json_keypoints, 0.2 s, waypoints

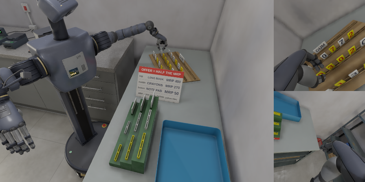R 369 -360 1155, 0 0 -100, 98 -17 0, 96, tips 15 -12 123, 21 106 124, 4 106 125, -13 107 122, -28 104 102. L 167 749 996, 2 1 -100, -67 -75 -2, 15, tips 15 -32 125, 24 -62 125, 7 -62 125, -10 -40 66, -22 -39 60. Base. Camera 884 -344 1641, -51 55 -66, 74 67 -1
{"right": {"points": [369.0, -359.4, 1274.6, 312.1, -349.4, 1154.4, 426.3, -369.7, 1154.7], "thumb": [15.0, -12.0, 123.1], "index": [21.1, 105.6, 124.2], "middle": [4.0, 106.3, 125.3], "ring": [-12.5, 106.7, 121.6], "little": [-28.1, 104.4, 102.2]}, "left": {"points": [164.9, 748.2, 1115.6, 155.0, 736.4, 995.3, 178.5, 762.6, 995.9], "thumb": [15.3, -31.7, 124.6], "index": [24.0, -62.1, 125.3], "middle": [6.6, -61.9, 125.1], "ring": [-9.8, -40.4, 65.9], "little": [-21.5, -38.7, 59.8]}, "base": [0.0, 0.0, 0.000]}

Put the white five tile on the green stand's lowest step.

{"right": {"points": [369.2, -359.3, 1274.7, 312.3, -349.3, 1154.6, 426.5, -369.6, 1154.8], "thumb": [14.9, -12.0, 123.1]}, "left": {"points": [136.4, 794.2, 1097.4, 126.9, 782.1, 977.1, 149.5, 809.2, 977.8], "thumb": [15.3, -31.6, 124.7], "middle": [6.6, -61.6, 125.0], "ring": [-9.9, -40.3, 65.8], "little": [-21.3, -38.6, 59.9]}}
